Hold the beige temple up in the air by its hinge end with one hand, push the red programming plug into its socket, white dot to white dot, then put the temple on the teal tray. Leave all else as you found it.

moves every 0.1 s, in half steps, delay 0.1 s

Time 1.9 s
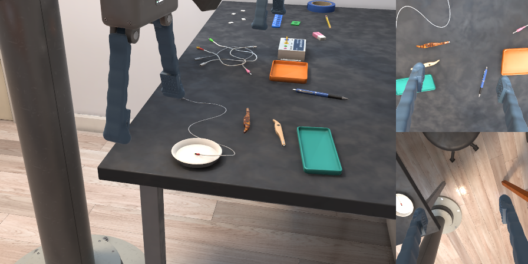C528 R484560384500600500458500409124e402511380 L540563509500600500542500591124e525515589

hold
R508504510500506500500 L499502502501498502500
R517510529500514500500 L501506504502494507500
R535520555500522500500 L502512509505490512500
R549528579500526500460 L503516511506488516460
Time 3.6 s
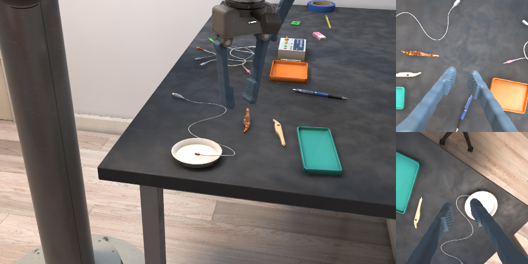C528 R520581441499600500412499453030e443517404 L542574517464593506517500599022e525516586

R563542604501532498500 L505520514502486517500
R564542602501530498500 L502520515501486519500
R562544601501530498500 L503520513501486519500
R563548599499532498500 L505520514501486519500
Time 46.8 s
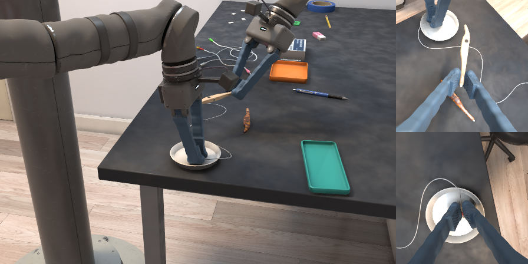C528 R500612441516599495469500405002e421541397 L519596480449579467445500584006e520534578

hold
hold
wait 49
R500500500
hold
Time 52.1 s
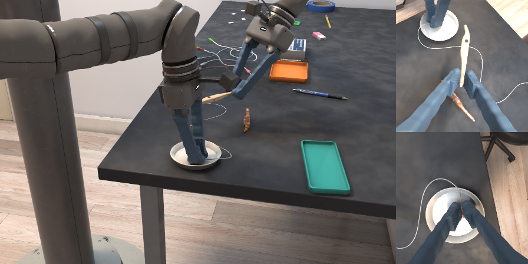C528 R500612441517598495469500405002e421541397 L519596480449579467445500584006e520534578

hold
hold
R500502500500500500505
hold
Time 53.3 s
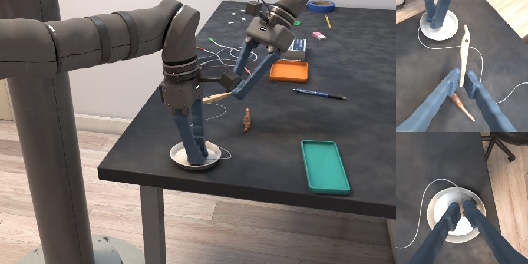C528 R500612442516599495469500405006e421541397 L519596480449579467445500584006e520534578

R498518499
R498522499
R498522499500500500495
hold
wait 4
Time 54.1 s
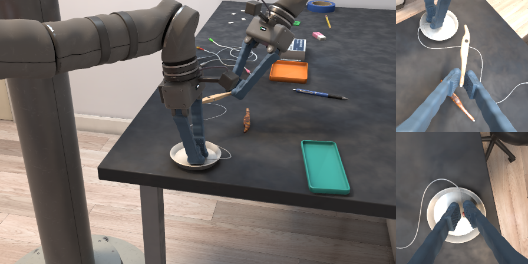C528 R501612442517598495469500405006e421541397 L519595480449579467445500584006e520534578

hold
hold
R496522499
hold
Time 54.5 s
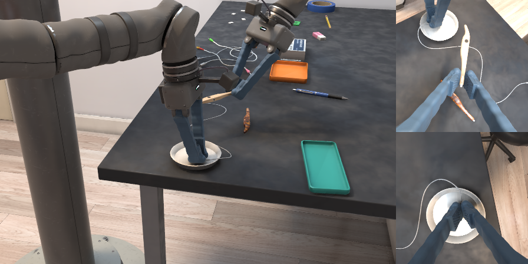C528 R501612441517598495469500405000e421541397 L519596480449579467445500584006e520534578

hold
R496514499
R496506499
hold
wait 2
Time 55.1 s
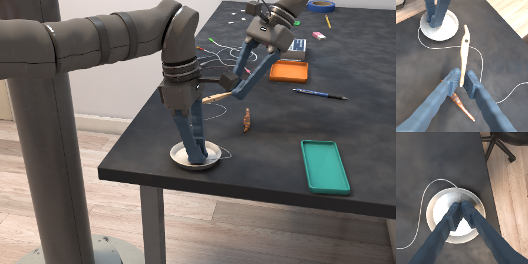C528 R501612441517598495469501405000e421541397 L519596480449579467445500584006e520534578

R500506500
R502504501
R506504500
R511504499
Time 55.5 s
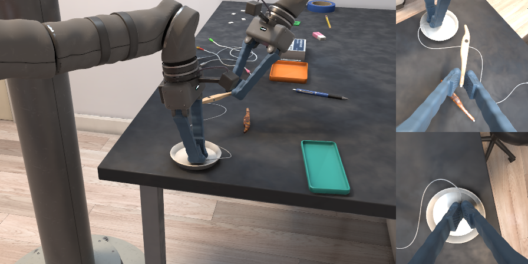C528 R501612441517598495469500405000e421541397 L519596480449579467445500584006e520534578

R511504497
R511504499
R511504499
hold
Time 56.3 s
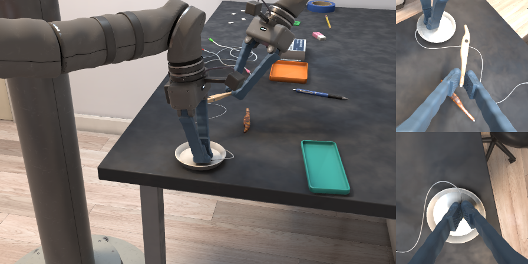C528 R503612441516599495469500405000e423541398 L519596480449579467445500584006e520534578

R496492501495502488500
R486492505494502478500
R480498507491502471500
R480500507491500471500
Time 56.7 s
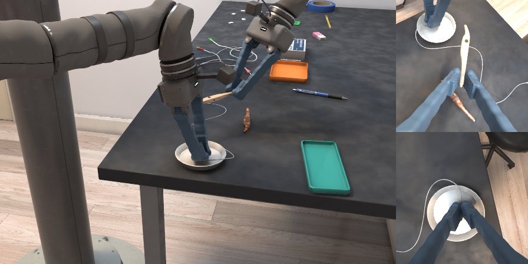C528 R502611441525597492468500405000e420542397 L519596480449579467445500584006e520534578

R488500505493500480500
hold
hold
hold
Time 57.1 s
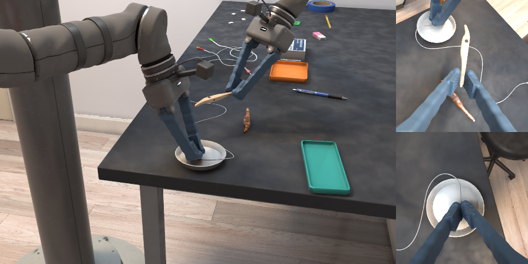C528 R500611442535593488468500405000e414545395 L519596480449579467445500584006e520534578

R502500499
R507502498
R509502496
R511500497
hold
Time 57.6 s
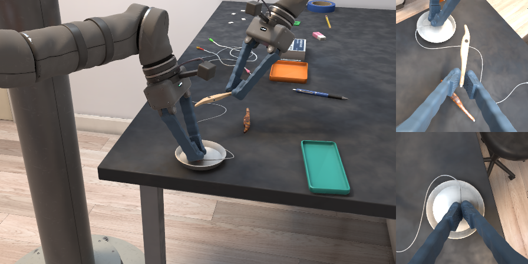C528 R501611442535593488468500405000e414545396 L519596480449579467445500584006e520534578

hold
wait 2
R500502500
R502504499
R505504497
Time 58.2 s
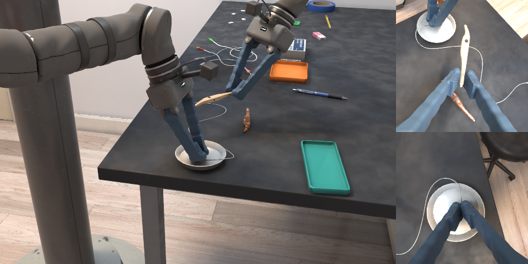C528 R501611442535593488468500405000e414545396 L519596480449579467445500584006e520534578

R507502498
R511500499
R511500499
R509500498
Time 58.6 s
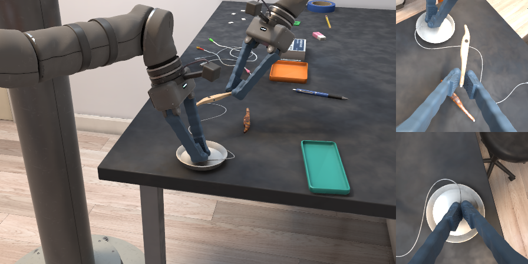C528 R503612441535593488468500405000e415545396 L519596480449579467445500584006e520534578

hold
hold
hold
R502502501
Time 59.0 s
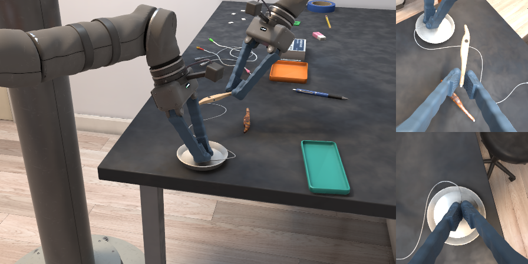C528 R504612441535593488468500405000e416545396 L519596480449579467445500584006e520534578

R506502500
R510502501
R513500499
R511500499
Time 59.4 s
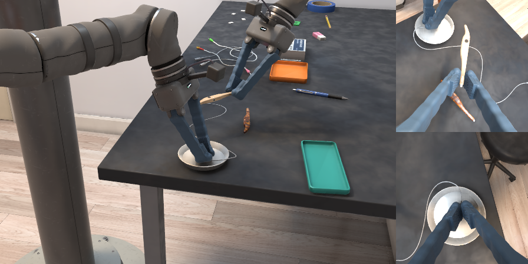C528 R505612441535593488468500405000e416545397 L519596480449579467445500584006e520534578

hold
R504500499
hold
hold
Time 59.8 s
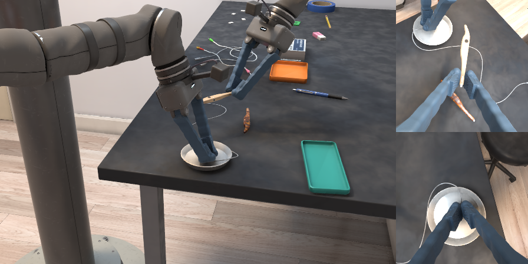C528 R506612441535593488468500405000e417545397 L519596480449579467445500584006e520534578

hold
R500498500
R500494500498500499510
R502490499498498493510
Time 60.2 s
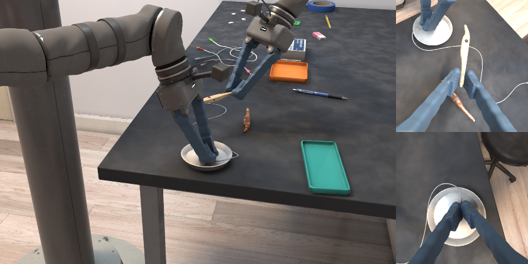C528 R506611441535593488468500405000e417545397 L519596480449579467445500584006e520534578

R507490498495498486500
R514492493495498480500
R520494493494496478500
R525496492492496475500
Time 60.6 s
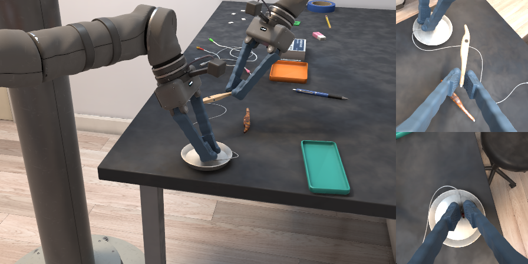C528 R507610440542590487469500405010e415545397 L519596480449579467445500584006e520534578

R525496492492496475500
R518498494494498478500
R514498495495498480500
hold
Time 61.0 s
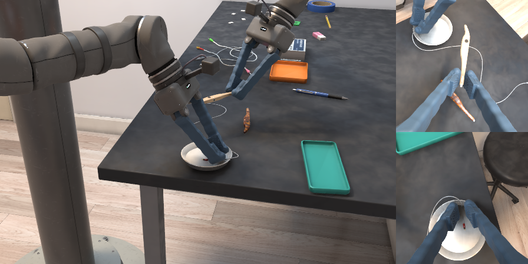C528 R511609439554582484471500404010e412548397 L519596480449579467445500584006e520534578

hold
hold
hold
R500504500
R502508501
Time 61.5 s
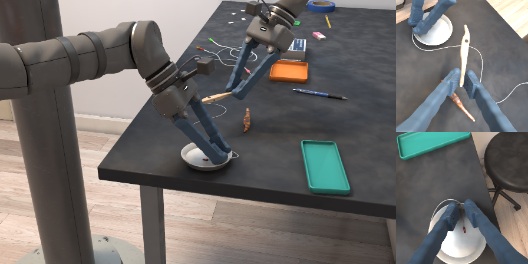C528 R512609439559579483472500404010e410549397 L519596480449579467445500584006e520534578

R502510501
R502508501
R500508500
hold
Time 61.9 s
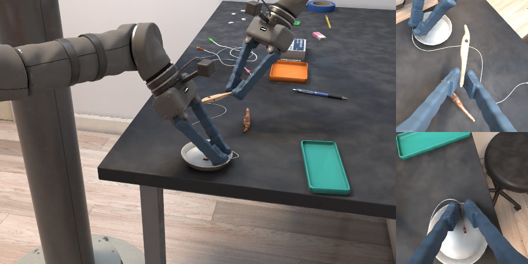C528 R513610439559579483472500404010e410550397 L519596480449579467445500584006e520534578

hold
hold
R498504499500500500495
R498504499500500500495
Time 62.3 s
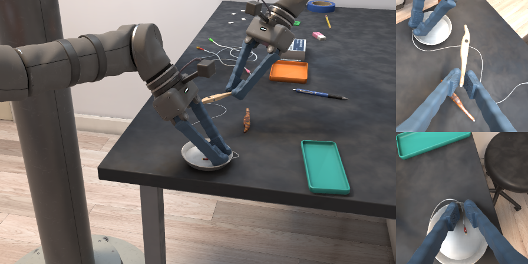C528 R513610439559579483472500404010e410550397 L519596480449579467445500584006e520534578

R501504498500500500495
hold
hold
hold
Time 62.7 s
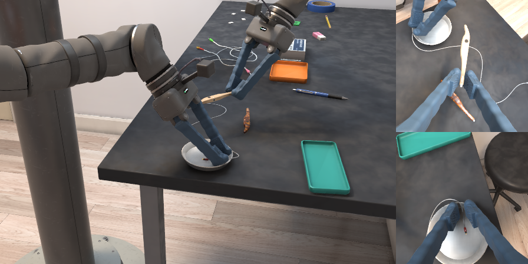C528 R513610439560578483472500404010e410550397 L519596480449579467445500584006e520534578

R498504499499500502494
hold
hold
hold
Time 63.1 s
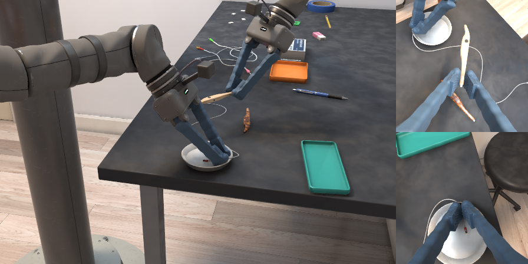C528 R513611439559579482472500404000e410550397 L519596480449579467445500584006e520534578

hold
hold
hold
hold
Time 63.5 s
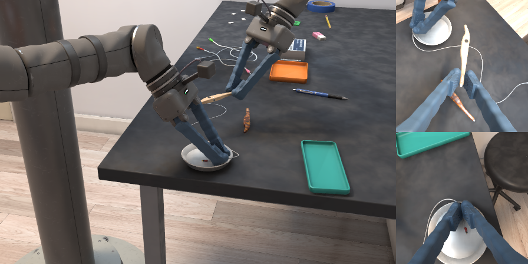C528 R513611439559579482472500404000e410550397 L519596480449579467445500584006e520534578

R500496500
R500492500
R502488501
R502490501
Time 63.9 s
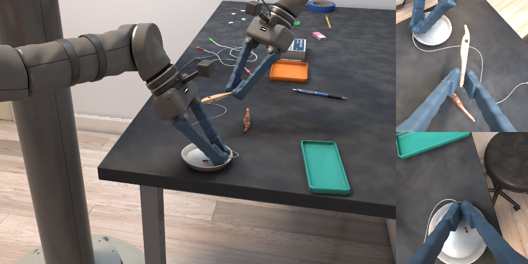C528 R512610439559579482472500404000e410550397 L519596480449579467445500584006e520534578

hold
R500496500
hold
hold
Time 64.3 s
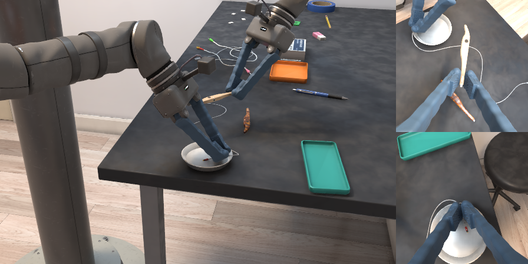C528 R513609439559579483472500404000e410549397 L519596480449579467445500584006e520534578

hold
hold
R498490499
R493480502
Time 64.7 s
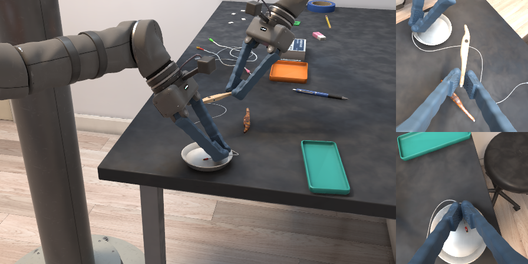C528 R513609439559579482472500404000e410549397 L519596480449579467445500584006e520534578

R484470506e495486488
R472470513e489486487
R459476516
R449486520
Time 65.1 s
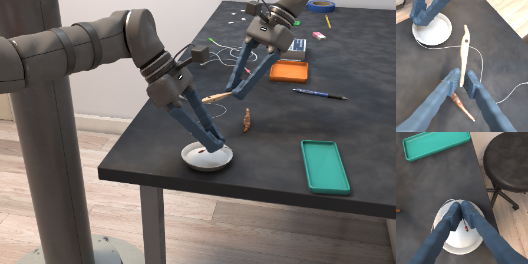C528 R509604440559579483472500404000e410547395 L519596480449579467445500584006e520534578

R445496519
R445500519
R448510517
R454518517
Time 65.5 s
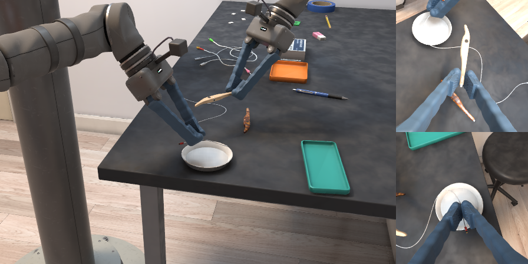C528 R499603443559579483472500404000e405548394 L519596480449579467445500584006e520534578

R470522513500500500500
R481522507
hold
hold
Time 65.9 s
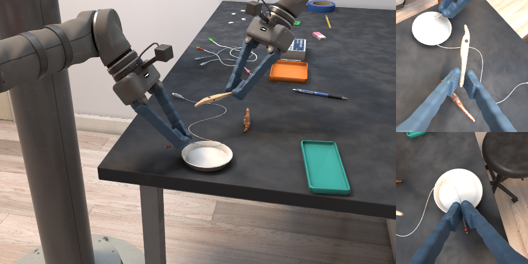C528 R494606446559579483472500404000e401551394 L519596480449579467445500584006e520534578

R500502500
hold
hold
hold
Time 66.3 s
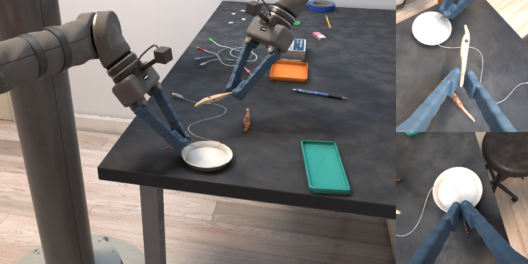C528 R494607446559579483472500404000e400551394 L519596480449579467445500584006e520534578

hold
hold
hold
R500504500501500498500
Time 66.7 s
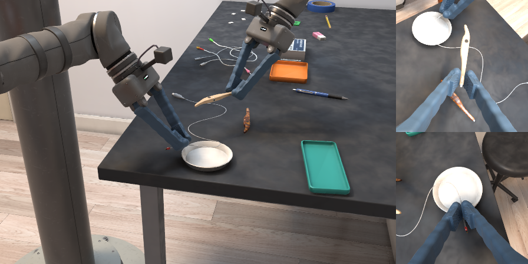C528 R494607446559579483472500404000e400551395 L519596480449579467445500584006e520534578

R500508500499500496510
hold
R500504500
hold
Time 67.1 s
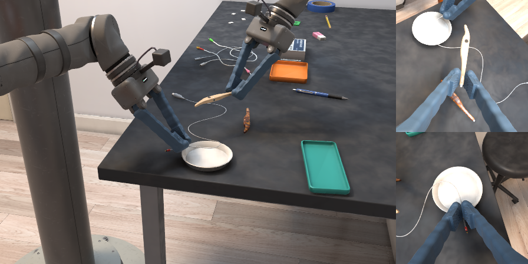C528 R494608446560578482472500404004e399552395 L519596480449579467445500584006e520534578

hold
R496500501501498502500
R494500500502494507500
R489500501502492509500
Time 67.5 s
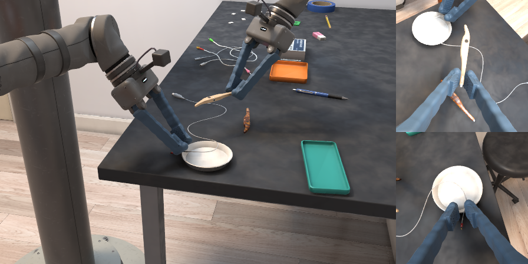C528 R493608446560578483473500404010e399552395 L519596480449579467445500584006e520534578

R487500503503490511500e504478486
R486502505503490511500e504478486
R486504505503490511500
R489504503502492509500
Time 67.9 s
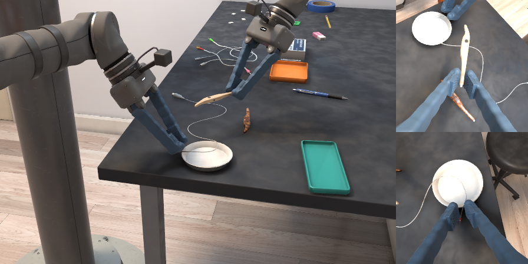C528 R491608446556582488478500402010e399548392 L519596480449579467445500584006e520534578

R491504502502494509500
hold
hold
hold
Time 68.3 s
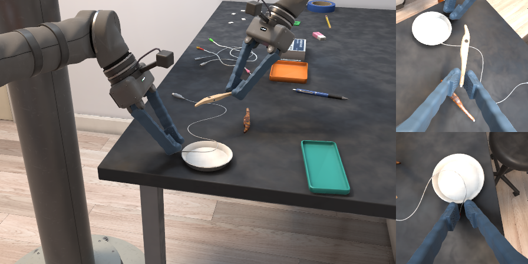C528 R490609447552585490482500402010e400546391 L519596480449579467445500584006e520534578

R500500500499508496500
R499500502498516493500
R501500504496524491500
R501500504497528489500
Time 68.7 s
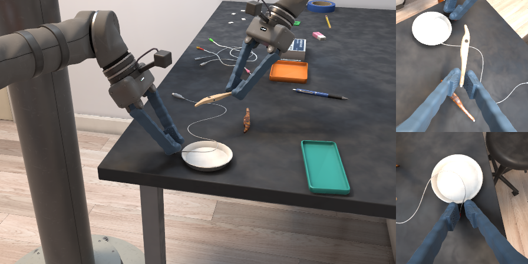C528 R490609447553583487476500403010e400548392 L519596480449579467445500584006e520534578

R501498504495530486500
R499498504495530486500
R499498504495526488500
R499502502496522493503
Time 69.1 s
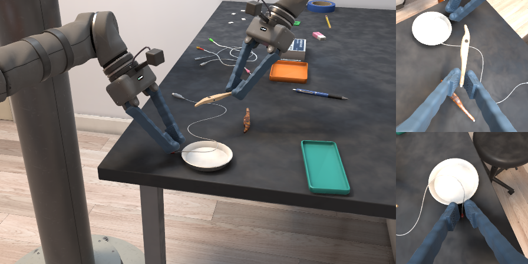C528 R490609447556579475459500409010e401555398 L519596480449579467445500584006e520534578

R499508502497514495503
R499512502499506498503e506508510
R500512500498502499503
R501510498498500499496
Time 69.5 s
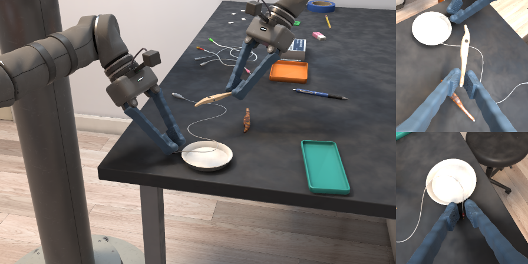C528 R490610448556577469452500413013e402560402 L519596480449579467445500584006e520534578

hold
hold
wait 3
R502502501500502500500
R502504499500504500500
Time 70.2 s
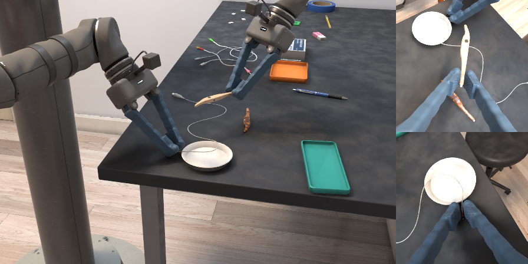C528 R490611448556576469452500412005e402560402 L519596480449579467445500584006e520534578

R504504499
R502504499500504500500
R502504499
hold
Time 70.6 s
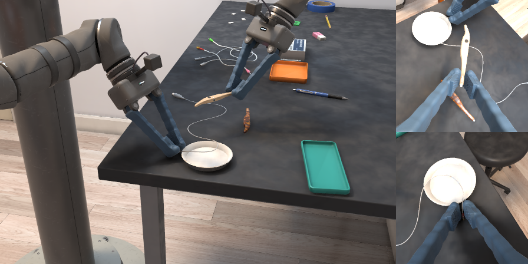C528 R490611448556576468450500413005e403560403 L519596480449579467445500584006e520534578

R502506499
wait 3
R503506497
hold
hold
R503502497
R502498499500500500500
hold
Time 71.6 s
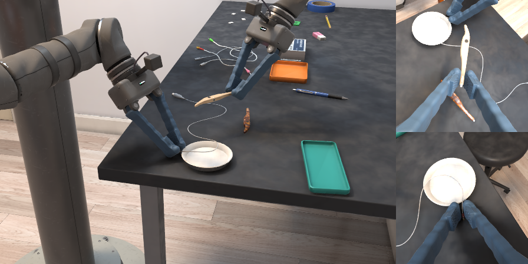C528 R490611448555577467449500414005e403561403 L519596480449579467445500584006e520534578

hold
R500502500
R500504500
hold
R500504500
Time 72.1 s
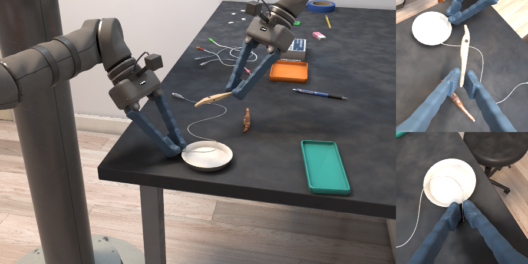C528 R491611447556576467449500414005e403561403 L519596480449579467445500584006e520534578

hold
hold
R500504500500500500495
hold
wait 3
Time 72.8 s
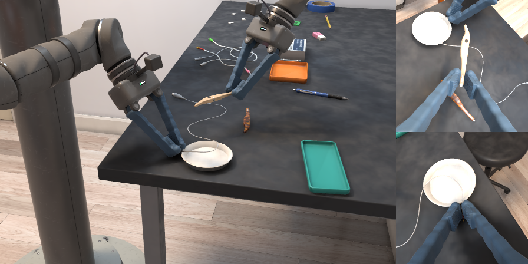C528 R491612447556576467449500414001e403561403 L519596480449579467445500584006e520534578

hold
R500494500
R500484500
R500468500
R502458501501500502500e512490495
R504452501506506508500e524492502
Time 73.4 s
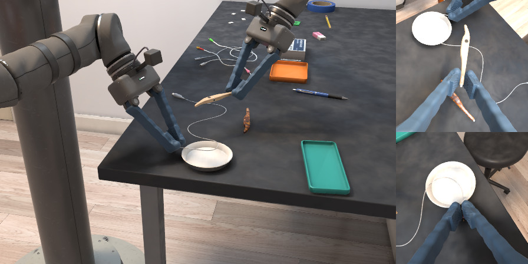C528 R490608447556577468449500414001e403560403 L519596480449579467445500584006e520534578

R510454503510512517500e540496513
R518460509515518523500e557502528
R527466514518520527500e571500535
R535474517519522528500e577494537 L497500497
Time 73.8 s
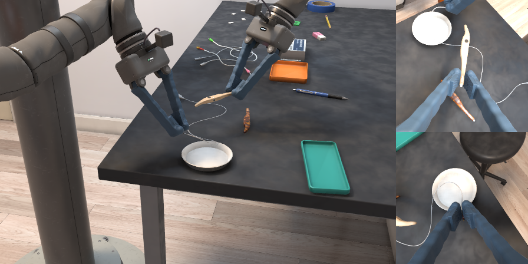C528 R493600448545584469443501418001e409559404 L519596480449579467445500584006e520534578

R539482519519522528500 L493500496
R540488521522522527500 L487500493
R541490523524522527500 L486500492
R541490525524522525500 L482500489
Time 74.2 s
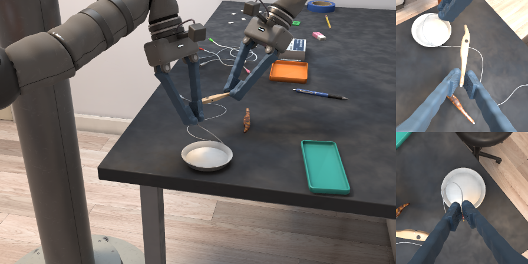C528 R499597452526594476432500427001e423557411 L517596479449579467445500584006e520534578

R538492527525522523500 L483500487
R531492531527522522500 L481500487
R519494536527520522500 L482500489
R506494533524518519500 L486500492
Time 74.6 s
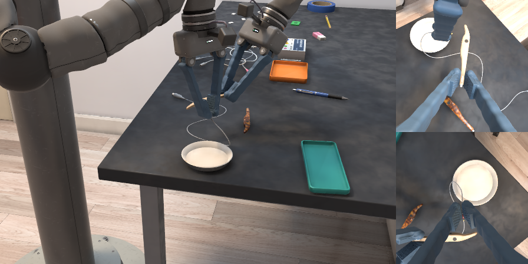C528 R506596457509599489422500437000e434552415 L514596477449579467445500584006e520534577

R495498526519514513500 L491500494
R494500513513510507500 L495500497
hold
R499500502
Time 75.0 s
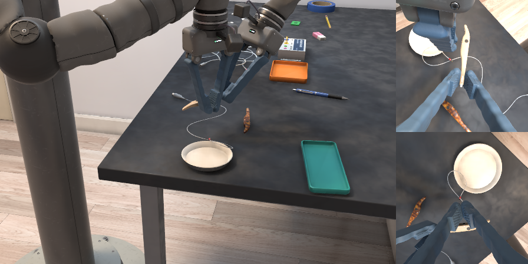C528 R506595461500600500418500443000e438549417 L513596476449579467445500584006e520535577

hold
hold
hold
hold
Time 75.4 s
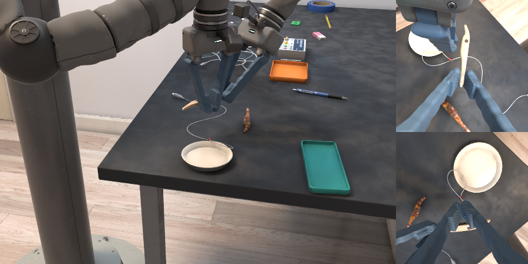C528 R506595461500600500417500444000e438549416 L513596476449579467445500584006e520535577

hold
hold
hold
L513500512
